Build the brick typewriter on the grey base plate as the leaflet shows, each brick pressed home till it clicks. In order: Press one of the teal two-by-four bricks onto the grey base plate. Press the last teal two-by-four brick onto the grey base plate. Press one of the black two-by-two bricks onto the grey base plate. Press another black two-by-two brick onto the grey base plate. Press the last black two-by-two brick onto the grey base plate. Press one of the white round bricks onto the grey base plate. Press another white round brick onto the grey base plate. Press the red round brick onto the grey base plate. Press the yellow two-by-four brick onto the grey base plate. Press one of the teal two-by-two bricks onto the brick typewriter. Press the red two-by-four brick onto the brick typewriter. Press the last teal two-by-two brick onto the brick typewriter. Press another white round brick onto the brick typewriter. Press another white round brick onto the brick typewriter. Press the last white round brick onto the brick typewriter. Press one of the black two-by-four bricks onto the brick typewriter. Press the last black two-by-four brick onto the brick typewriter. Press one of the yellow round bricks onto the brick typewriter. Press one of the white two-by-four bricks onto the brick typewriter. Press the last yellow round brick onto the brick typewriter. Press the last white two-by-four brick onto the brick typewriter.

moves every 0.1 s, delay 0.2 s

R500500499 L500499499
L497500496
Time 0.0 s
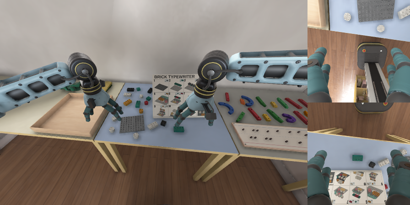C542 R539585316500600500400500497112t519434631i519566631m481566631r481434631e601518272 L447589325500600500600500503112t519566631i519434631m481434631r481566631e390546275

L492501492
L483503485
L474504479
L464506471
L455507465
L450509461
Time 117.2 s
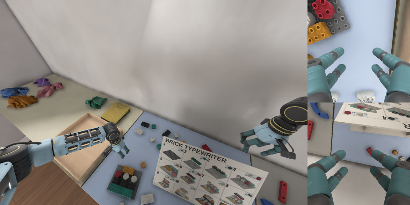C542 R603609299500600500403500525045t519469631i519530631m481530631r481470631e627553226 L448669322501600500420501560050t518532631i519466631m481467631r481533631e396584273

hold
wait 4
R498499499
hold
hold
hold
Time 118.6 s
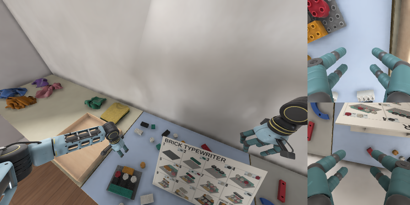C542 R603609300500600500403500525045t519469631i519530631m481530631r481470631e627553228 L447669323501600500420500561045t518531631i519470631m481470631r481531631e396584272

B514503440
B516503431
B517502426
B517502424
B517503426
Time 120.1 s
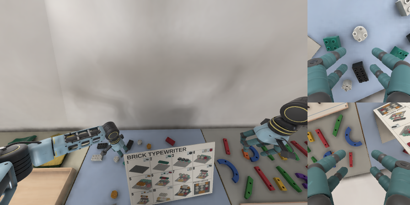C542 R603609299500600500403500525045t519469631i519530631m481530631r481470631e627553227 L448669323501600500420500561045t518531631i519470631m481470631r481531631e397584274

hold
hold
hold
L495499505500503500500
L491499511500506500500
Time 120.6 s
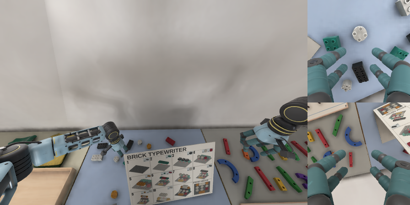C542 R603609299500600500403500525045t519469631i519530631m481530631r481470631e627553226 L447669322501600500420500561045t518531631i519470631m481470631r481531631e396584274

L484498521500510500500
L479497527500513500500
L475496533500515500500
L473495536501517500500
L474496534501516500500
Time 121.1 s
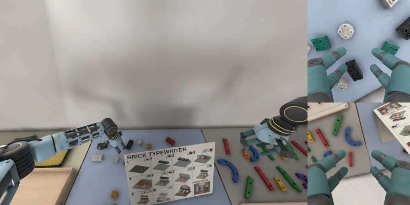C542 R603609299500600500403500525045t519469631i519530631m481530631r481470631e627553226 L440668332501600499431501572045t518531631i519470631m481470631r481531631e398583276

L478498529501514500500
L484506521501512501500
L489514513501511501500
L494518506501509501500
L497517502500507500500
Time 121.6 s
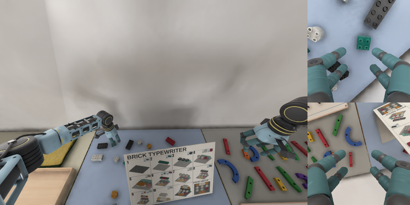C542 R603609299500600500403500525045t519469631i519530631m481530631r481470631e627553226 L433669342500600500445500583045t518531631i519470631m481470631r481531631e403583279

L499511500
L499505499500502500500
hold
hold
L500500499
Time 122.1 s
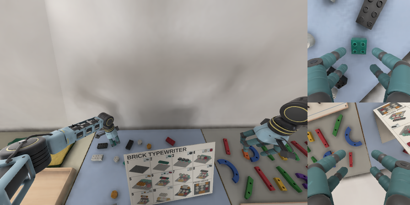C542 R603609299500600500403500525045t519469631i519530631m481530631r481470631e627553226 L433674343500600500450500587045t518531631i519470631m481470631r481531631e405585280

hold
L500504499
L500510499501500500500
L500514499t500497499i500504499m500505499r500495499
L500514499t500488498i500518496m500518496r500482496
L500510499t500496499i500507499m500507499r500493499
L500506499t500487497i500520494m500519494r500480494
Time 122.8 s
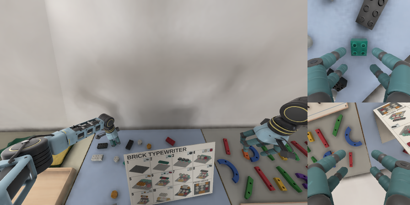C542 R603609299500600500403500525045t519469631i519530631m481530631r481470631e627553226 L433677343500600500450500587043t518530631i519471631m481471631r481529631e407587280

Lt500503501i500493502m500493502r500507502
Lt500504502i500492502r500508502
Lt500497500i500504500m500502501r500499501
L499501499t500482494i500527490m500526490r500474490
Lt500470486i500543476m500543475r500457475
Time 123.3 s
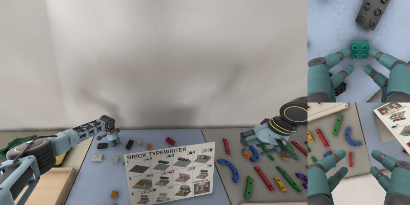C542 R603609299500600500403500525045t519469631i519530631m481530631r481470631e627553226 L433679343500600500450500587035t518526631i519475631m481477630r481523630e408588280

Lt500470485i500543472m500539472r500460472
Lt500469485i500544470m500529478r500471478
Lm500528479
hold
hold
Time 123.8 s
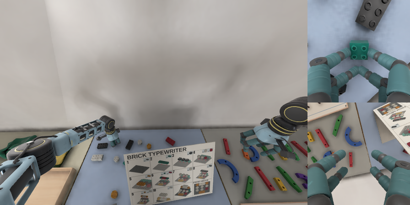C542 R603609299500600500403500525045t519469631i519530631m481530631r481470631e627553226 L433680343500600500450500587024t518521629i519480630m481495625r481505625e408588280

R506501495 L500493499
R513502490 L500485499
R525504483 L500473498500499500500
R535506477 L501466497500497500500e484483499
R547508470 L505466493500496500500
R554510466 L512471488500495500500
R559511462 L521477480500494500500
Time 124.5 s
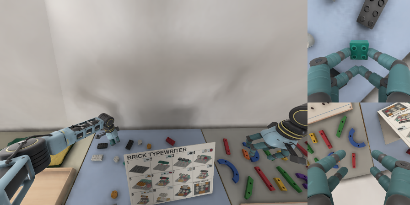C542 R612611294500600500403500525045t519469631i519530631m481530631r481470631e626551217 L433671343500600501449499586024t518521629i519480630m481495625r481505625e403583279

R561512462 L528480473500493500500
R562511461e489498473 L532482470500493500500
R560511462e491501479 L531484470499493500500
R555510465 L526487475499495499500
R548509470 L519491481499496499500
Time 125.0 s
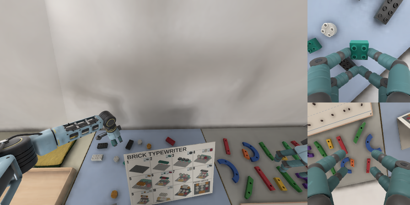C542 R636616280499600501403499525045t519469631i519530631m481530631r481470631e621549204 L443662334499600501441498581024t518521629i519480630m481495625r481505625e398580277

R537507477 L511495488
R526504483
R514502490
hold
hold
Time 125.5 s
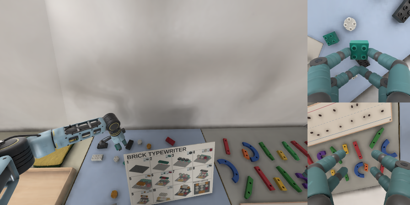C542 R653619269500600500403500525045t519469631i519530631m481530631r481470631e619549202 L449659328500600501438499578024t518521629i519480630m481495625r481505625e397580277

hold
R499499499
Lt500471486i500545469
B499500503
B498501511
B496502522
B493503534
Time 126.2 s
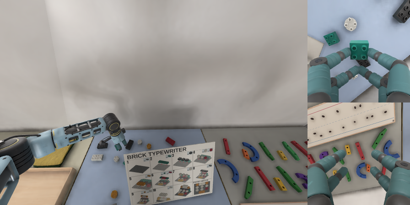C542 R654620269500600500403500525045t519469631i519530631m481530631r481470631e619549202 L449659328500600500438500578024t518521629i519480630m481495625r481505625e397580276

B490503546
B488504556
B487504564
B486505571
B485505577
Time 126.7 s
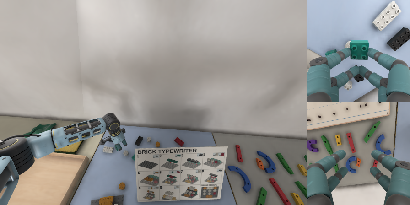C542 R654619269500600500403500525045t519469631i519530631m481530631r481470631e619549204 L449659328500600500438500578024t518521629i519480630m481495625r481505625e395580273

B484505580
B483505582
B483505581
R499499498500500500500 B483505579
B485505574
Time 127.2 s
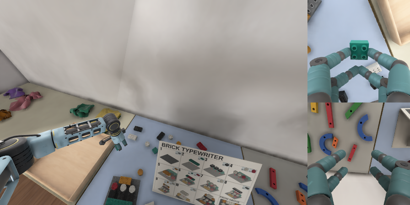C542 R654619269500600500403500525045t519469631i519530631m481530631r481470631e619549204 L449659328500600500438500578024t518521629i519480630m481495625r481505625e395580273

B486505569
B488504561
B489503552
B492503541
B494502530
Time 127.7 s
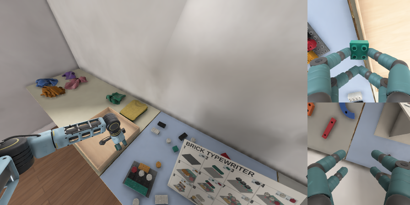C542 R654619269500600500403500525045t519469631i519530631m481530631r481470631e620549203 L449659328500600500438500578024t518521629i519480630m481495625r481505625e396580275

B496501518
hold
hold
hold
hold
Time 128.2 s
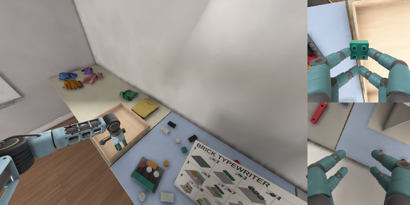C542 R654619269500600500403500525045t519469631i519530631m481530631r481470631e620549202 L449659328500600500438500578024t518521629i519480630m481495625r481505625e398580277

hold
L504500494500499500500
L511500488500497500500
L522500478500495500500
L532500470500494499500
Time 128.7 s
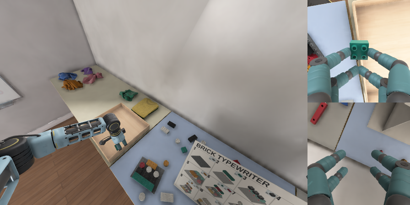C542 R654619269500600500403500525045t519469631i519530631m481530631r481470631e620549202 L450659327500600500437500578024t518521629i519480630m481495625r481505625e398580277

L541501462499492499500
L547502456499490499500t500471487i500545468
L551502451499489499500
L553502450499489499500
L553501449499489499500
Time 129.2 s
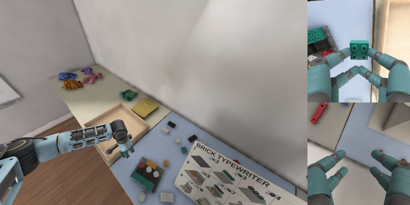C542 R654619269500600500403500525045t519469631i519530631m481530631r481470631e619549202 L465660314500600500430500571024t518521629i519480630m481495625r481505625e401584278

L553501450499489499500
L552501451499489499500
L550502453498489499500e536520506
L543506460499490499500
L534511467499492499500
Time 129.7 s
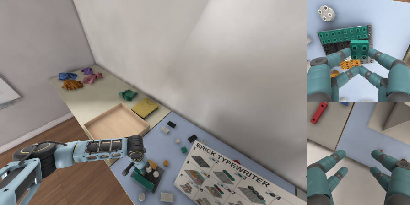C542 R654619269500600500403500525045t519469631i519530631m481530631r481470631e619549202 L486660294501600499419501559024t518521630i519481630m481495625r481505625e413593280

L521516478499494499500
L512517487499495499500
L504513494
hold
hold
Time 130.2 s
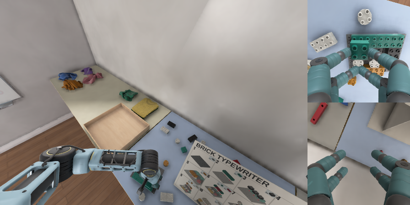C542 R653619269500600500403500525045t519469631i519530631m481530631r481470631e619549202 L498666284502600497413503550024t518521630i519481630m481495625r481505625e421599280

hold
hold
L500504499
L500508499501500500500
L500512499
L500513499
